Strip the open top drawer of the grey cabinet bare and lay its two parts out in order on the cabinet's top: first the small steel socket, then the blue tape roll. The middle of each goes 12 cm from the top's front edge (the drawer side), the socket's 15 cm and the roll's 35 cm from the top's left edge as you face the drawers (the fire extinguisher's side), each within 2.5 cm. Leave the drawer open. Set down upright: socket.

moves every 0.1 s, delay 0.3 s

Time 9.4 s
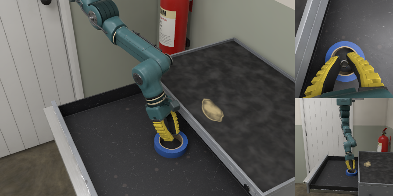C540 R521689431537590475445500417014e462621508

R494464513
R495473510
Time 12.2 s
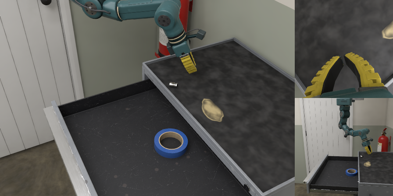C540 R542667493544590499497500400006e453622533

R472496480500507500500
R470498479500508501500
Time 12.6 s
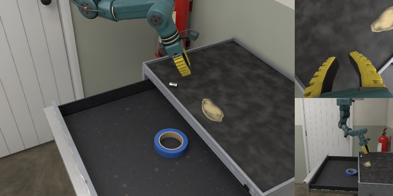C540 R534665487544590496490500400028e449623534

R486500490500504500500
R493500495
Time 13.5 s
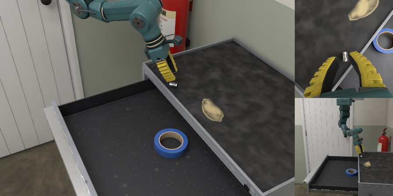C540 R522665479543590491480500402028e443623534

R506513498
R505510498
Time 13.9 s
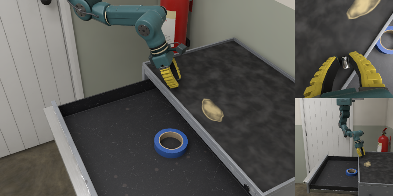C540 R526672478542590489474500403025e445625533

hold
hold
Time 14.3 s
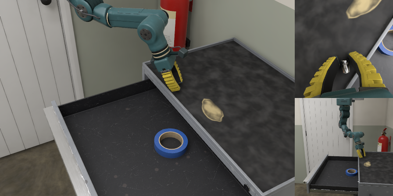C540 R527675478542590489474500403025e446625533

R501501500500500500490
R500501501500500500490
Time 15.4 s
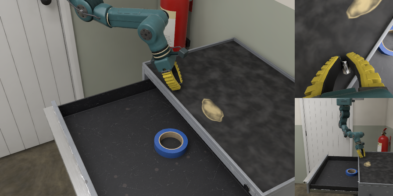C540 R528675478542590489474500404011e446625533

R508507507
R503507503
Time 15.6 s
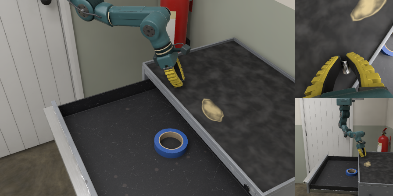C540 R531673480542590488474500404011e447625533

hold
hold
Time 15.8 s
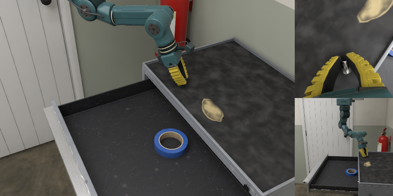C540 R534673483542590489474500404011e449625534

R500500500500500500519
hold
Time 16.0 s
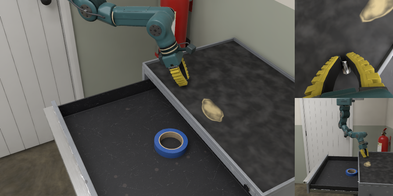C540 R534675484542590489474500404011e449625534

hold
hold
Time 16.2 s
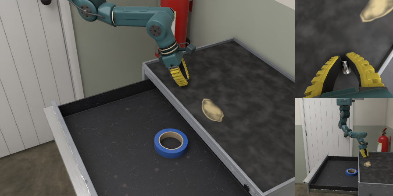C540 R534675484542590489474500404011e449625534

R500501500500500499500
R498499501498499494500
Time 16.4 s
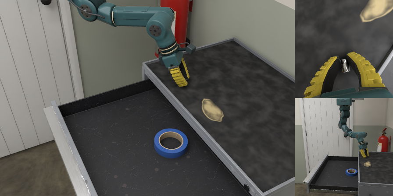C540 R534675484542590489474500404023e449625534

R496497502497498488500
R494496502496498485500
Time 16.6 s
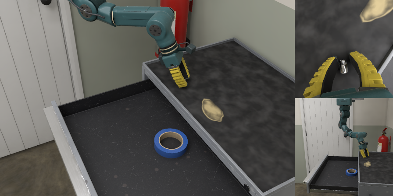C540 R534675484542590489474500404029e449625534

R494497501496498485500
R494501502497498485500
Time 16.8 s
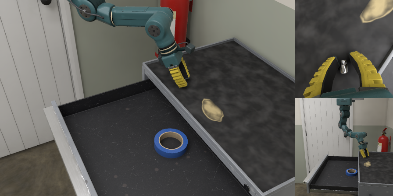C540 R534675484546588488474500403030e447626535

R495503502497498486500
R496502501498499491500
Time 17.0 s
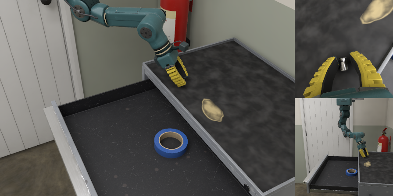C540 R533674484555582486476500403030e440627537

R499500500499500497500
hold
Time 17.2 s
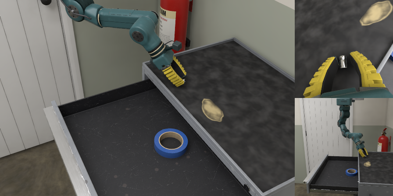C540 R532674485565575485478500403030e435628540

hold
R501501502500504500500
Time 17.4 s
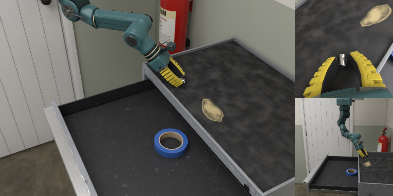C540 R531674485570570485478500402030e432629541

R503501504500507500477
R502501504500505500500
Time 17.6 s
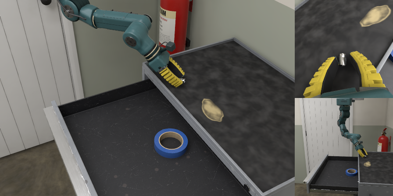C540 R531674485570569484478500402030e431629541

hold
R500500500
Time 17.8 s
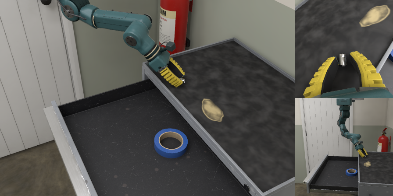C540 R531674485570569482476500403030e431629541

hold
hold
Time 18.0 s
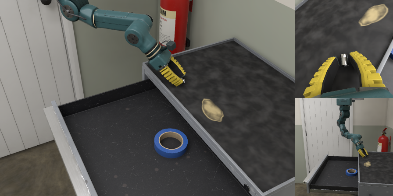C540 R531674486569569480472500404024e430629542

R500499500
R501492500500499500500
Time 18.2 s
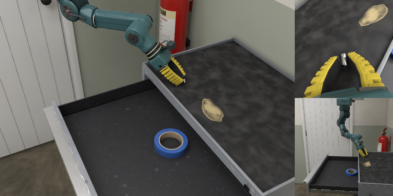C540 R531674486569569479472500404017e430629542

R502484501500498500500
R503481503500496500500
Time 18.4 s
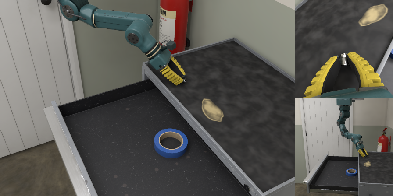C540 R531674486569569479472500404016e430629542

R503484503500494500500
R502491502
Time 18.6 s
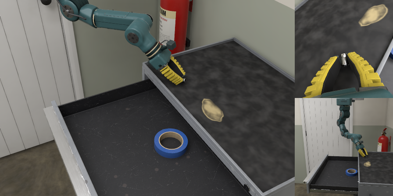C540 R531673486569569480472500404016e430629542

hold
hold
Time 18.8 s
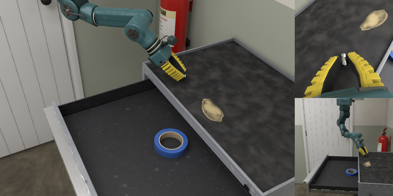C540 R532669487570569482475500403016e431628542

hold
R503499502495492511500
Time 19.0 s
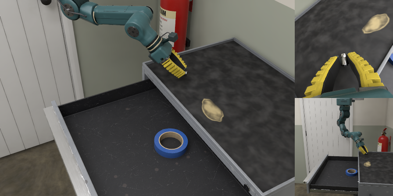C540 R533666487570569484478500402016e431628541

R505498504490484522500
R506496504488481525500
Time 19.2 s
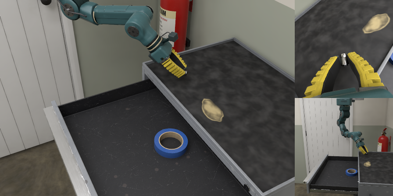C540 R532666488570569484478500402016e431628541

R504498506488481526500
R505498505488482526500
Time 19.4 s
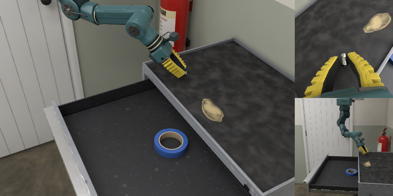C540 R533667488566573485483496402016e433627540

R505497505488482526500
R504498505488482526500
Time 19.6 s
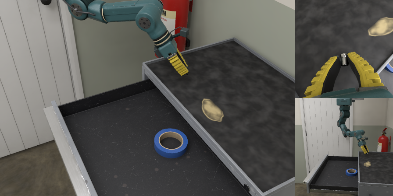C540 R534666489554583487499484401016e441626538

R505498505489482525500
R506499505489481525500
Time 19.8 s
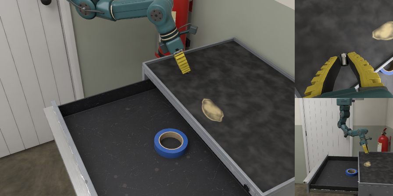C540 R535665490538591485517477404016e449624536

R505499505488481525500
R505500505488482525500
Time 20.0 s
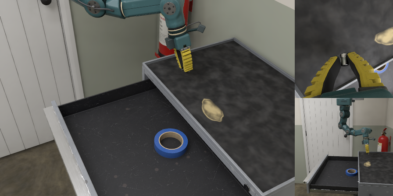C540 R536665491522595480535473410016e457621535

R505501504488482525500
R505502504488481525500
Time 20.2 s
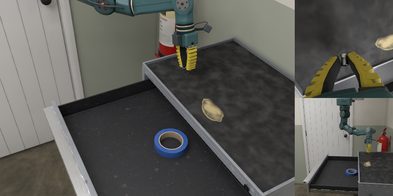C540 R537665492507596474553475419016e465618535

R505503504488481524500
R505504504488483523500
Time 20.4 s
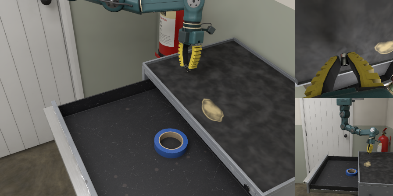C540 R538665493493593465568479430016e472616536

R504505503490485520500
R503511503494490512500
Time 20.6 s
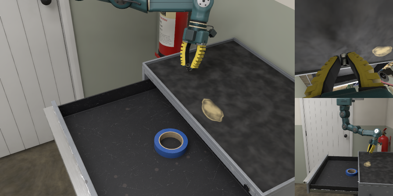C540 R539665494481587455581488442016e479614538

R502518502
R502517501
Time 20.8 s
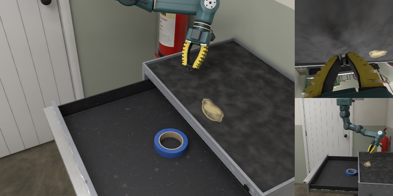C540 R540666495472578444589499454016e484612541

R501511500
R500506500
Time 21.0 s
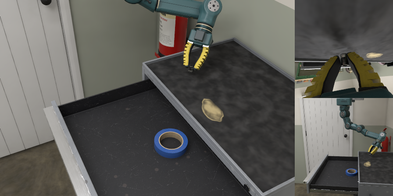C540 R541668496469572438592507462016e488611542

hold
hold
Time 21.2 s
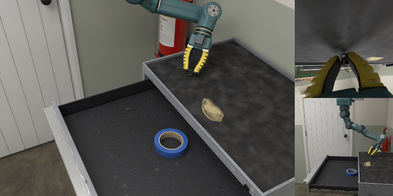C540 R541672496469571437592507462016e489612543

R500501500501500500531
hold
